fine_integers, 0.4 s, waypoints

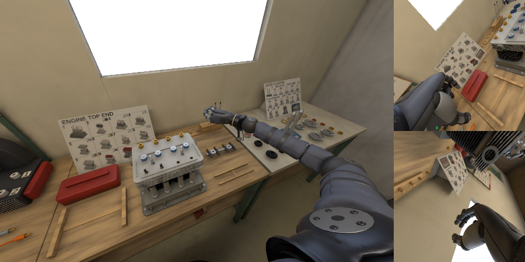R 669 -345 265, 100 -7 0, 7 100 0, 20, tips 14 29 124, 24 64 125, 6 65 125, -10 40 66, -22 39 59. L 470 371 351, -1 0 -100, -91 42 1, 43, tips 15 -7 125, 15 -87 126, 6 -43 74, -10 -40 66, -21 -39 60. Base. Head -23 39. Camera 129 -34 626, 72 -31 -63, -39 -92 0
66919,-34537,26478,535,15737,-532,2007,1450,2937,12437,2361,6439,12531,635,6450,12541,-985,3991,6581,-2182,3905,5919,46981,37115,35077,16894,-26413,-64,4266,1505,-731,12454,1519,-8663,12570,600,-4332,7432,-969,-4019,6574,-2149,-3866,5953,0,0,0,-4035,6776

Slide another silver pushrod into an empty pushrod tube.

77710,-44473,20260,3251,15490,-3246,2622,1548,2608,12437,2362,6735,12530,636,6742,12541,-994,4028,6577,-2163,3900,5922,46985,37132,35064,16890,-26411,-66,4244,1529,-705,12469,1522,-8680,12570,603,-4326,7358,-975,-3945,6488,-2134,-3861,5951,-3,-1,2,-4007,6792
